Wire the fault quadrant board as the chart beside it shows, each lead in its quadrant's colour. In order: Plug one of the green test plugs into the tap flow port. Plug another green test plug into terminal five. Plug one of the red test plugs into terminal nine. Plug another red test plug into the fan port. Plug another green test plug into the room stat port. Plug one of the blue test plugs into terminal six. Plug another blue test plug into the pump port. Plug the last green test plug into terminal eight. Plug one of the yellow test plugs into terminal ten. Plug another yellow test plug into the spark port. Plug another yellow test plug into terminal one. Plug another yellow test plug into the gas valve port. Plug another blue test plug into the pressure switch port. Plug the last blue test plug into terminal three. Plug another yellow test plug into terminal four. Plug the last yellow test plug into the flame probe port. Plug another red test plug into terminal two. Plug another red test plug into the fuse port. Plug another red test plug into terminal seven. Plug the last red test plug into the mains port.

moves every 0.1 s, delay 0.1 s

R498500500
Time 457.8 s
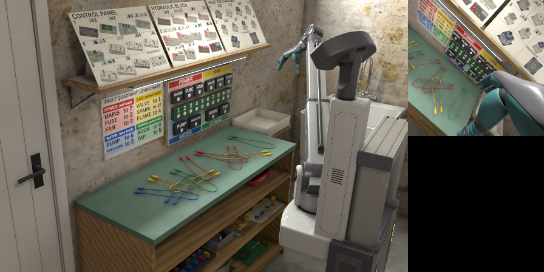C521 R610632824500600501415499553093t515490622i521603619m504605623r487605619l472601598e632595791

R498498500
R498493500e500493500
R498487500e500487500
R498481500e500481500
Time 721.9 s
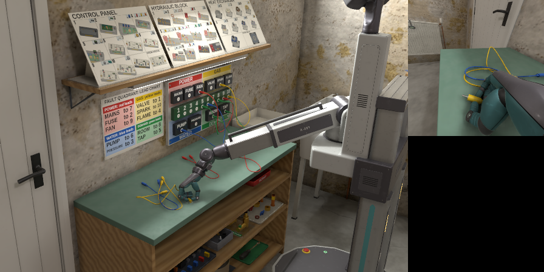C521 R484756692513587452403502478000t519534603i519559603m506536586r491531579l482532570e527705728

Rt500517491i503484490m500498496l501499496
Rt501518490i503483489m500498496r500499496l502499496
Rt501519489m500498496r500499496l502499496
Rm500498496r500499496l501500496
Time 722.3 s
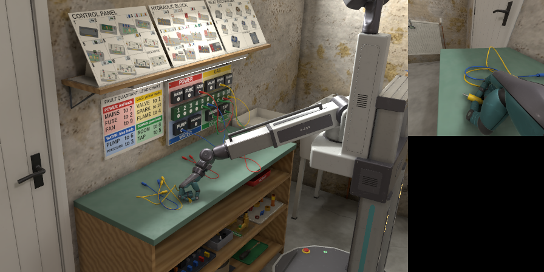C521 R484756692513587452403502478000t519536603i520557602m507534582r492530575l483531566e527705728

R500500501t500515492i502487492m500499496r500499496l501499496
R500496500t500512493i502489494m500499496r500499496l501499496
R500488501499500500500t500510494i501491495m500499496r500499496l501500496
R499477502498501500500t500506496i501494497m500499496r500499496l500500497
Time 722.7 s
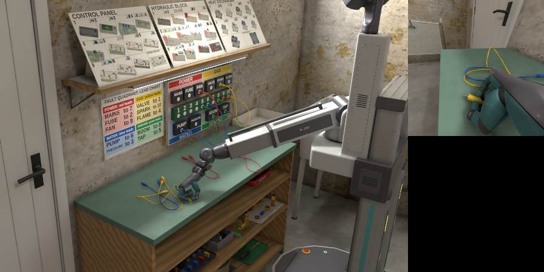C521 R484755692513587452403503477000t518536604i519558603m507533577r492529571l484530561e527705728

R497469504495503501500t500503497i501497498m500499496r500499496
R494466506491505502500t500502498m500500497r500500496l500501500
R491464508487507503500m500501498l500501501
R489464509484509504500m500501501r500501498l500501502
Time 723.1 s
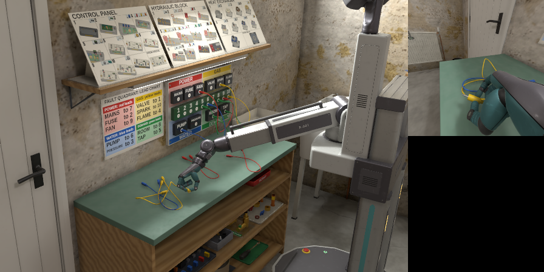C521 R482742693509582444402499483000t519536604i519559604m507532573r492528567l484531558e528697730

R488463510483511503500t500503498i501495498m500501501
R489460509483511503500t500503497i501494497r500501498
R490459509484511502500t500504497m500500498r500500497l501500500
R490458509484512502500t500505497
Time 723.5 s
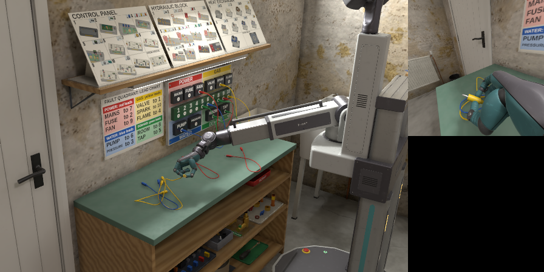C521 R477725696496567426400492499000t519536604i520559604m507533574r492529566l483531559e531691736

R489455508483512501500i501493497m500500497r500500497l501500499
R490454506484512501500
R491452506485513500500
R492452505486513500500
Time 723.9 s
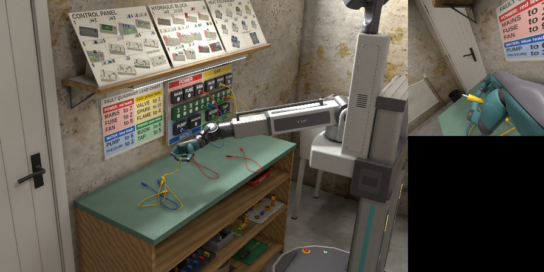C521 R472705699481549415402493518000t518536604i520558604m507533571r492529565l483531557e533683739

R492451505487513500500
R493451504488513500500
R494450503489513500500
R494450503490513499500
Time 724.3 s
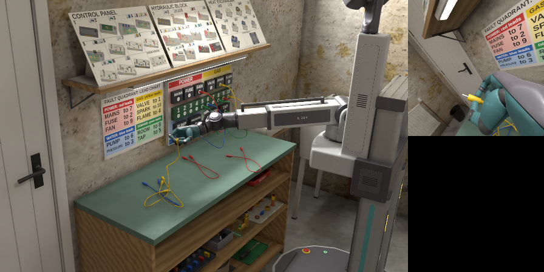C521 R468684700465534413407498537000t518536604i520558604m507533570r492529565l483531557e537670736

R494450503491513499500
R494450502492513500500
R495450502493514500500
R495449502494514500500
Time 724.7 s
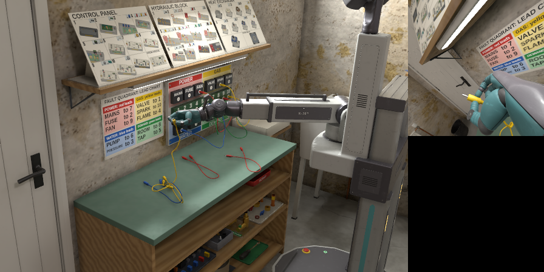C521 R465662701449524418416505554000t518536604i520558604m507533570r492529565l483531557e540655731

R496449501495514500500
R496450502496515500500
R496449502497516500500
R496449502497516501500
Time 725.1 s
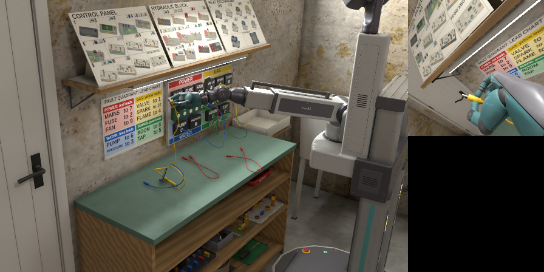C521 R463641701433520428428509569000t518536604i520558604m507533570r492529565l483531557e542638723

R496449503498516502500
R497449503499517502500
R497449503499517502500
R498449503500518503500
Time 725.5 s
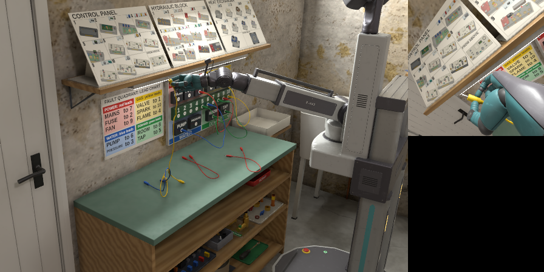C521 R462619702418517445446509584000t518536604i520558604m507533570r492529565l483531557e542621714

R498450504501518504500
R498450505501519504500
R498450505501519505500
R499450505502519505500
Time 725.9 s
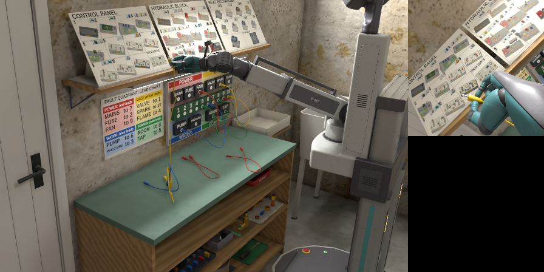C521 R461597704406513468469505595000t518536604i520558604m507533570r492529565l483531557e540604703

R501458507503518505500
R503471509502516505500
R503485510501511504500
R501495506
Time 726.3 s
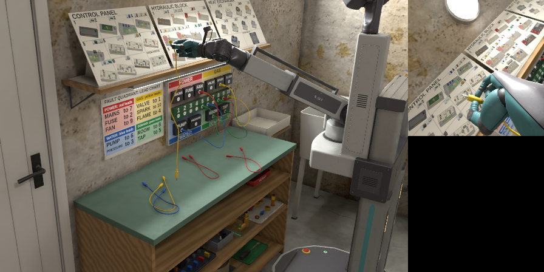C521 R462581707401506492492501600000t518536604i520558604m507533570r492529565l483531557e535592693

Rt501504498i500494496m500500499r499500498
Rt501502498i500496497m500500501l500500501
Rt500501499i500497498m500500503r499500501l500500503
Rm500500505r500501502l500500505
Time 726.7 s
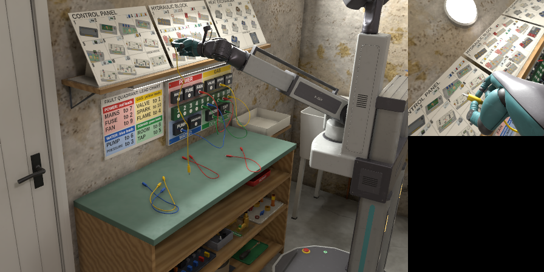C521 R462580708400506494494500600000t519535605i519558604m507533571r492529565l483531557e535592692

Rm500500505r500501503
R499501503m500501504l501500504
hold
R499500503
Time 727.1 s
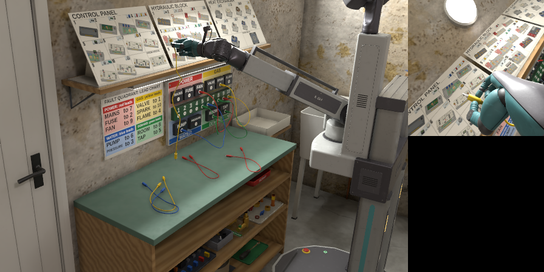C521 R462580708400506494494500600000t519535605i519559604m507533576r492530569l483531561e535592692

hold
hold
hold
hold
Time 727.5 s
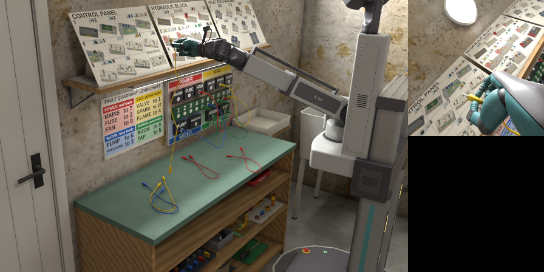C521 R462580708400506494494500600000t519535605i519559604m507534577r492530569l483531562e535592692

hold
hold
hold
Rm500500501r499500500l500500502
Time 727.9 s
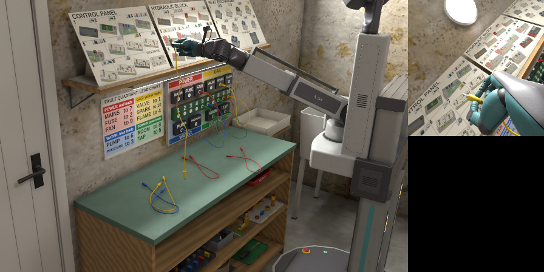C521 R462580708400506494494500600000t519535605i519559604m507534577r492530569l483531562e535592692

hold
hold
R506513510500501500500
R512528518
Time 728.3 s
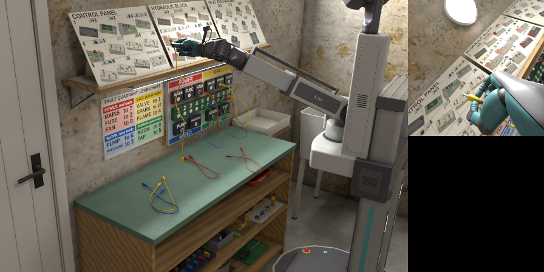C521 R462581709400506494494500600000t519535605i519559604m507533577r491530570l482531563e535592692

R515536523
R515538523t500503498i501496497
R515538523i501495497m500500499r500500497l501500500
R514536521t500504498m500500497r500500496l501500498
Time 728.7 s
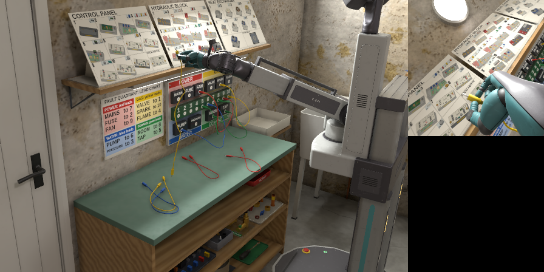C521 R468596717400505495495500600000t519535605i519558603m507533577r491530570l482531563e541605699

R511529517t500504497i501494497m500499496l501500497
R508521513t500505497m500499496r500500496l501500497
R503511507m500499496r500500496l501500498
R501504504t500503498i501496498
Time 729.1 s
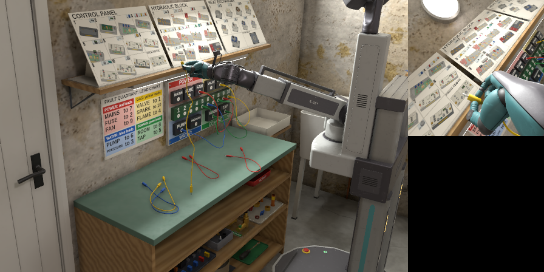C521 R473607723400505495495500600000t519535605i519558603m507533573r492530567l483531559e547616705

Rt499502499i500497499m500500501r500500498l501500501
Rm500501503r500500501l501500503
Rm500501505r500500502l501500504
Rt500502498r500500502l501501504
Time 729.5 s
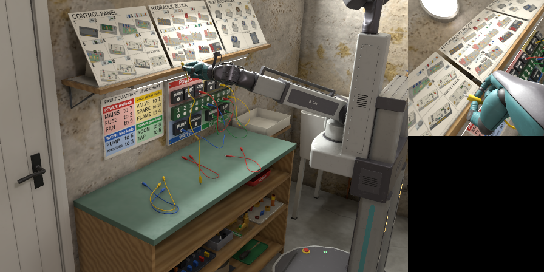C521 R473608723400506495495500600000t518535605i519558604m507533574r492530567l483530559e547617706

R499499501
hold
hold
hold
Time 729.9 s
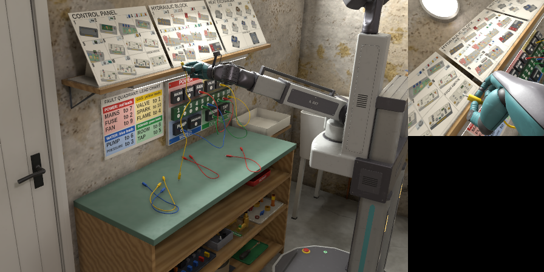C521 R473608723400506495495500600000t519535605i519559604m507533576r492530569l483531561e547616705

R502509510499502498500
R503520520497503495500i501496498m500500501r499500500l500500502
R504530529495505492500
R505536534493506490500
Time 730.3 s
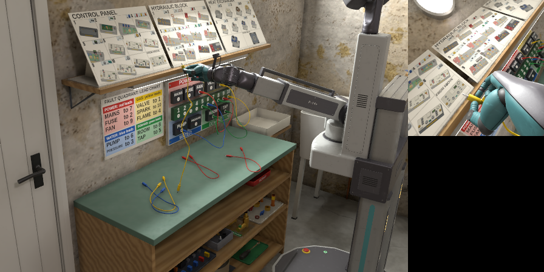C521 R474613728401510497498503600000t519535605i519558604m507533577r492530570l483531562e548618708

R506539536493506489500t500503498i501495497r500500498l501500500
R506540537493506488500m500500498r500500497l501500499
R506540537492506488500t500504498i501494497m500500497r500499496l501500498
R506540536492506488500t500505497i501494497m500499496r500499496l501500497
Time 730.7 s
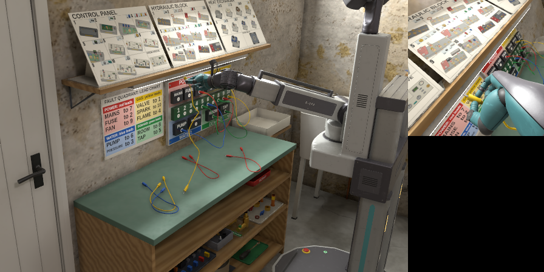C521 R477631743403526504508513599000t519535605i519558604m507533576r492530569l483531561e548624717

R506539536493506489500m500499496r500500496
R506539537493506489500m500500496r500500496l501500498
R506540537492506488500m500500497
R506540537492506488500r500500497l501500499
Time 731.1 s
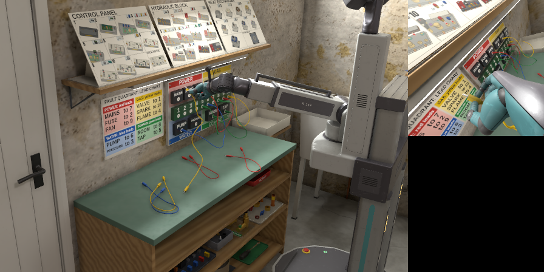C521 R479648758409541508519521596000t519535605i519558604m507533571r492529565l483531558e546630728

R507539536493506489500
R506539536493506489500
R506539538492506488500
R505539538492505488500
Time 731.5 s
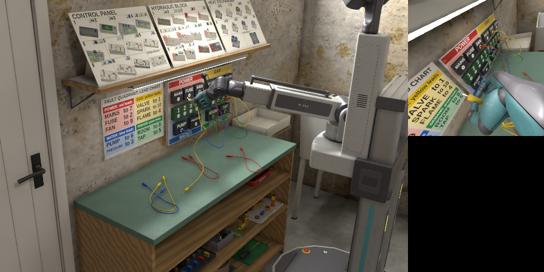C521 R482666774418556511530528591000t519535605i519558604m507532570r492529564l483531557e542636740

R504538538492505489500
R502538539492506489500
R500536540492506488500
R498536542491505488500
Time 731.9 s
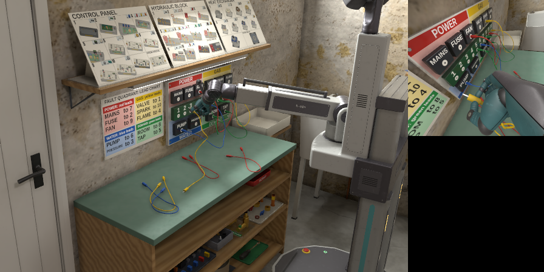C521 R484683790428569509542532585000t519535605i519558604m507532570r492529564l483531557e536643754

R494533542491505488500
R490531542492505488500
R484523539494504490500
R481515534495503493500
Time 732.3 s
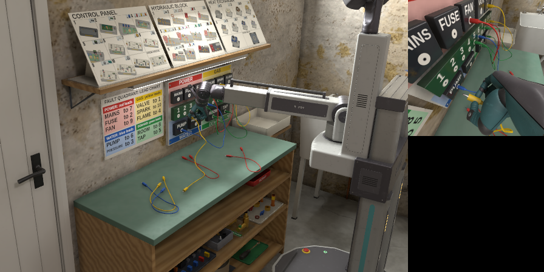C521 R481697807442581505554534577000t519535605i519558604m507532570r492529564l483531557e524649772

R481507524
R486502515
R493499507500500500500
R498499503t500503498i501496498
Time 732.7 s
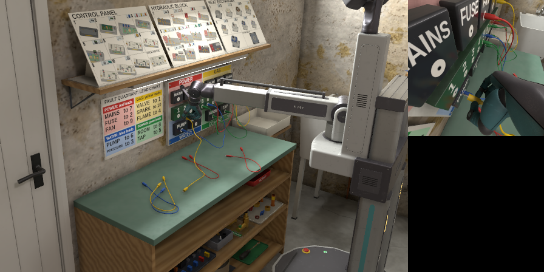C521 R475700815445584503557534575000t519535605i519558604m507532570r492529564l483531557e513651783

Rt500502498i500497498m500500502r499500500l501500503
Rm500501504r499500502l501500504
Rm500501505r499501503l501500505
Rm500501505r500501503
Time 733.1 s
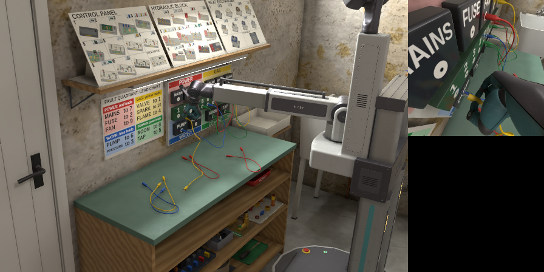C521 R474700816445584503557534575000t519535605i519559604m507533573r492529566l483530559e512651784

R501500500
Rl500501503
hold
hold
R495499503498499497500
